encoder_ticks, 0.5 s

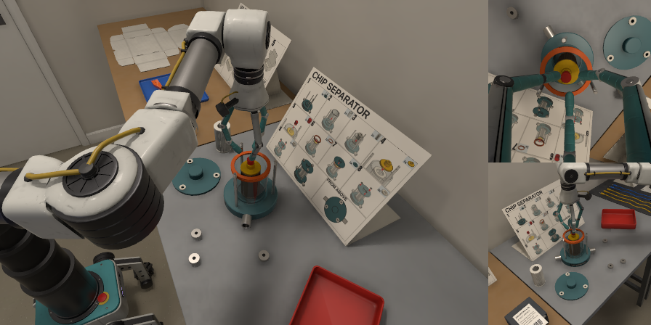R joints 96 35 -85 89 94 -98 -31, 649 -169 191, 0 0 -100, 8 100 0, 33, tips 0 -23 199, 20 11 200, -20 11 199. Torso joints 374. Base. Camera 421 -658 705, 28 64 -72, 91 -42 -1
3143,2443,1084,3059,3112,932,1699,33,0,-23,199,20,11,200,-20,11,199,374,0,0,2048

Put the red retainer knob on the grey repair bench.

3138,2446,1075,3055,3104,941,1668,33,0,-22,199,19,11,200,-20,11,199,374,0,0,2048
